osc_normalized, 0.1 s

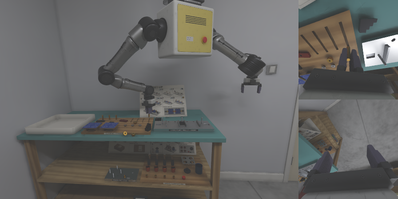R -119 -560 1038, 1 0 -100, -76 -65 -1, 94. L 233 156 914, 0 0 -100, -87 -49 0, 11. Base. Camera -714 638 1228, 87 -45 -20, -47 -88 -4

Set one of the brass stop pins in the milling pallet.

[0.000, 0.000, 0.000, 0.000, 0.000, 0.000, -1.00, -0.117, -0.120, 0.004, 0.001, 0.001, -0.086, 1.00, 0.000, 0.000, 0.000]
